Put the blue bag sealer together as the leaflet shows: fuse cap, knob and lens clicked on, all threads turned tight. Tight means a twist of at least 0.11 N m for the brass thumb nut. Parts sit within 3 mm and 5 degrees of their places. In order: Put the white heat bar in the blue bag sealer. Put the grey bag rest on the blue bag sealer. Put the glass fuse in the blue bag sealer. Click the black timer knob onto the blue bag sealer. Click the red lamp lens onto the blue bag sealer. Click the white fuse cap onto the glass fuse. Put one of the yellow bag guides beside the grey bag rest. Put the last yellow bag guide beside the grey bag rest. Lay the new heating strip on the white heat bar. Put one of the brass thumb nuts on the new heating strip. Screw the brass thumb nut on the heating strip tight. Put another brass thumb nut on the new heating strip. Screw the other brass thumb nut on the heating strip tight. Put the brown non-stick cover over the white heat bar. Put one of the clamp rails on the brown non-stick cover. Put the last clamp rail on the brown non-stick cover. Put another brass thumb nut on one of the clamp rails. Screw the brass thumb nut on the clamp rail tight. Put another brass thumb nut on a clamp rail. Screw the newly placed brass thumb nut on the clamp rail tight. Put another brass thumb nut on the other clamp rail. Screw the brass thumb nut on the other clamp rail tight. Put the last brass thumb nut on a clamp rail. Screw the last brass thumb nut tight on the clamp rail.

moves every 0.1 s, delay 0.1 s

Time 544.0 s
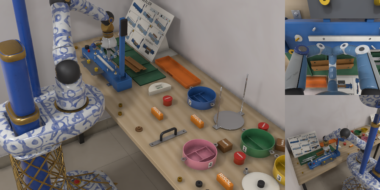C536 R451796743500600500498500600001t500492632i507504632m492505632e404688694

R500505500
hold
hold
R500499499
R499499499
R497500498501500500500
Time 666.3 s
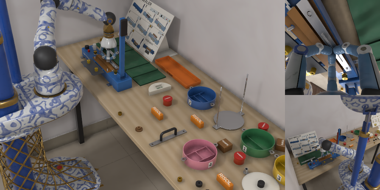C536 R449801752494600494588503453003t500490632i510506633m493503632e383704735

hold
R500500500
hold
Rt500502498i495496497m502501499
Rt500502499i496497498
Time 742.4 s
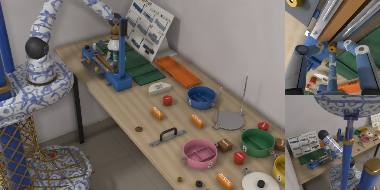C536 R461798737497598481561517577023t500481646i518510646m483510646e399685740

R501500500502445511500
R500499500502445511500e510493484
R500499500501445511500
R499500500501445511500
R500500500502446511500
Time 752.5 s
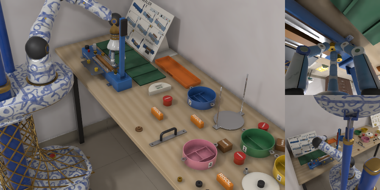C536 R461798736499598480548483414013t500485645i512508647m489510646e388703758

R499502500499554490500
R499502500499554489500t500506498i488491492m507491495
R499502501499554489500e494522511
R499502501499554490500
R499502501499551491500
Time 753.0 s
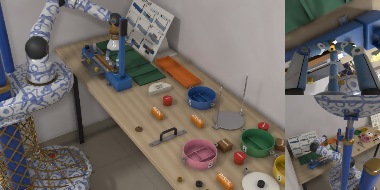C536 R461798736498598480446483418012t500484646i511507646m490510645e385714763

R499503501499531494500i490494494m505491496e498514505
R500503501500510498500t500506497i493497497m504492497
hold
Rt500508497i492496496m505491497
Rt500505498i494496497m504494497
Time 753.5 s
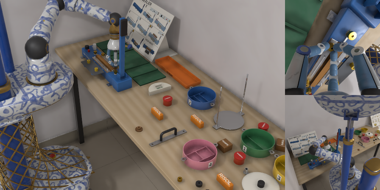C536 R461797736498598480418487445011t500484646i509506644m490510646e384717765

Rt500502499i498499499m501498499
R500502500500497501500t500499500i501500500m499500500
R500502500500488503500t500498500i501501500m499500500
R500502500501476505500t500498500i502501500m498500500
R500502500501462508500t500498500m498500500e502488495
R500502500501452510500t500499500i502499500m498501500
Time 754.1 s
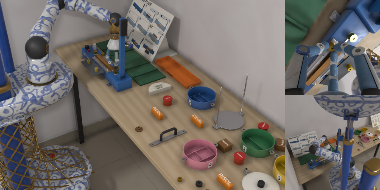C536 R460797736498598480436484425015t500482646i510508644m488511646e385714763

R500501500501447511500i503498501
R500501500501446511500t500501500e505481491
R500501500501446511500i504497501
R500502500501446511500
R500502500501446511500i505496501e507481487
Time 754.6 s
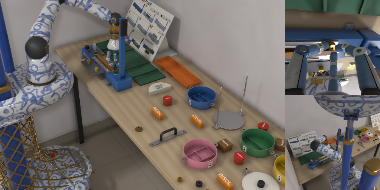C536 R461797736498598480531481407016t500482646i509509644m487511646e388703757

R499502501501446511500
R499502501501446512500i506495503
R499502501501446512500i506495503e510484486
R499503500501446512500i507495503
R498503500501446512500i507495503
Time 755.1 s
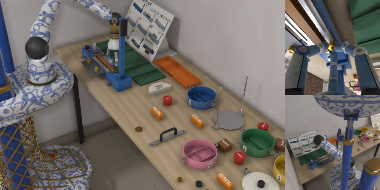C536 R461797736499598480598497480016t500482646i510508643m487512646e392693749

R498503500501446512500i507495503
R499502499501446511500e510488484
R500500500501446511500i498501499
R500499500501447511500i496503498m501499499
R500499500501447511500i495503498
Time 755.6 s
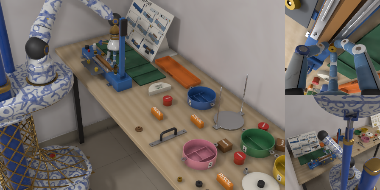C536 R461798736498598480566516574019t500482646i516504646m486512646e398685740

R500500500501447511500m501500500e510491486
R500500500501448511500i497501499m501500500
R500500500501448511500i497500499
R501501500501447511500
R501501500501451510500
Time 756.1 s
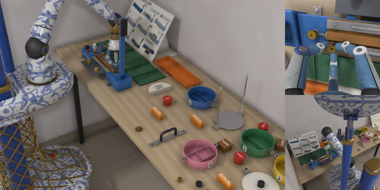C536 R461798737498598480468518593017t500482646i512509645m487511645e405681731

R500501499501470506500i498497499e504498493
hold
Ri498495498
hold
Rt500502500i503498501m499497501
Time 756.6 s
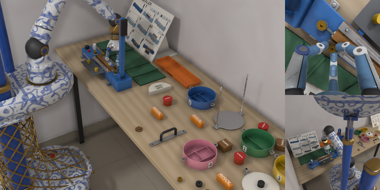C536 R461798736498598481435513575017t500482646i512509645m487511645e406680729

Rt500504500i504500501m500496501
R501500500500503499500t500499500m501496501
R500500500500512498500t500502499i497498499m502497498
R500500500499522496500t500506497i491495496m508495495
R500500500499535493500t500508496i490494495m509494494
R499500500499547490500t500509496i489494495m509494495
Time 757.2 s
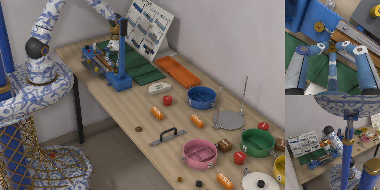C536 R461798737498598480457517589015t500483646i514507646m488508645e404681732

R499500500499551490500t500510496i488494494m510493494e489507517
R500500500499551490500t500511495i487493493m512492493
R500500500498551490500t500512494i486493492m514492491
R500500500498551490500m514492492
R500500500499551489500e488511517
